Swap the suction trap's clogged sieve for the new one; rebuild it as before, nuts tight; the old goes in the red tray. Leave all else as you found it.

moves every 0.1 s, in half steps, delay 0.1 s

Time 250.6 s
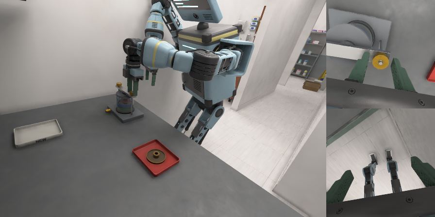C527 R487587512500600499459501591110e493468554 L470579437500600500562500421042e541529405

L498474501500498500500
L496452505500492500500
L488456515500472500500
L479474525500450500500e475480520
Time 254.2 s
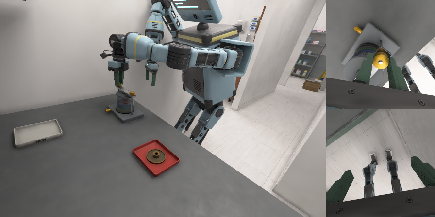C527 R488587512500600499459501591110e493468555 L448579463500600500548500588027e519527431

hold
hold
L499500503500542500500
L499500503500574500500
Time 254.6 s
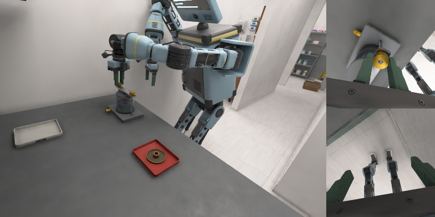C527 R487587512500600499459501591110e493468555 L448579463500600500554500584027e519527431

L499500503500554500500
L499500503500522500500
hold
hold
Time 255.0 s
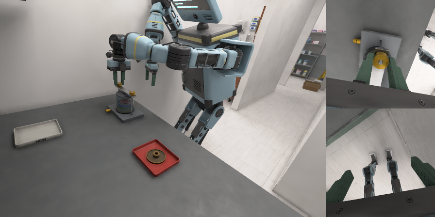C527 R487587512500600499459501591110e493468555 L448579463500600500579500561027e519528431

L499500503500504500515
hold
hold
hold
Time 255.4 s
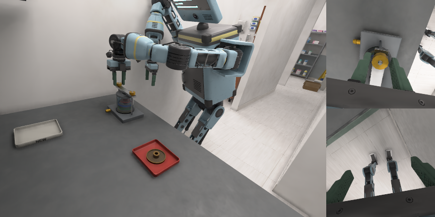C527 R487587512500600499459501591110e493468555 L448579463500600500580500560042e519528432

L501496497500500500540
L504472498500498500540e503478496
L510444497500494500540
L534434491500476500540
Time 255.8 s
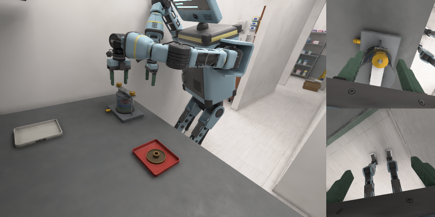C527 R487587512500600499459501591110e493468555 L449574463500600500579500561078e519524431

L560442484500454500500
L575452479500432500500
L580460476500418500500e556464434
L584462476502410499500e560452439
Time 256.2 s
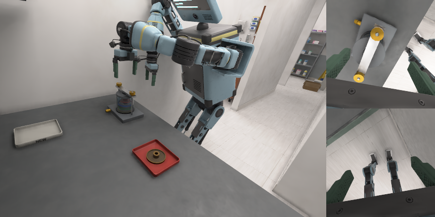C527 R487587512500600499459501591110e493468555 L460563460499600499556501583110e526520421

L587460477502410499500e564464441
L578466481502428499500e554478453
L564474484502448499500e545484465
L537484489502472499500
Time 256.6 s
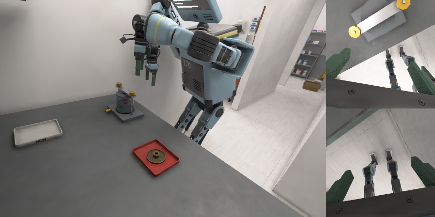C527 R487587512500600499459501591110e493468555 L478555455499600500497500600110e539512409

L513496495501490497500
hold
L500500500
hold
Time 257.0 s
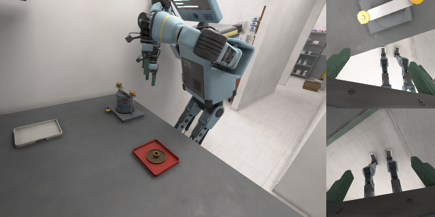C527 R487587512500600499459501591110e493468554 L483553454500600500484500599110e542511406

hold
hold
hold
hold
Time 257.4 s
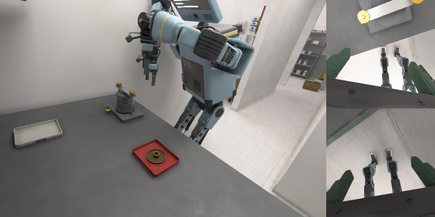C527 R487587512500600499459501591110e493468554 L483553454500600500485500599110e542511406

hold
hold
hold
hold
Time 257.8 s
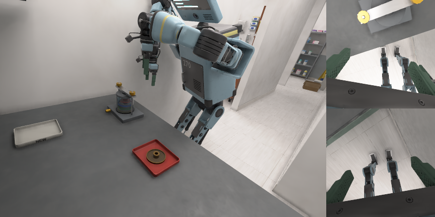C527 R487587512500600499459501591110e493468554 L483553454500600500485500599110e542511406

hold
hold
hold
hold
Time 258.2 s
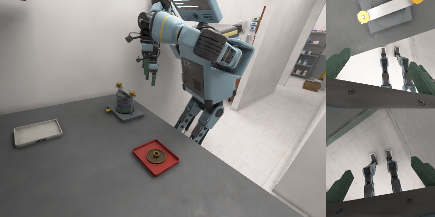C527 R487587512500600499459501591110e493468554 L483553454500600500485500599110e542511406

done
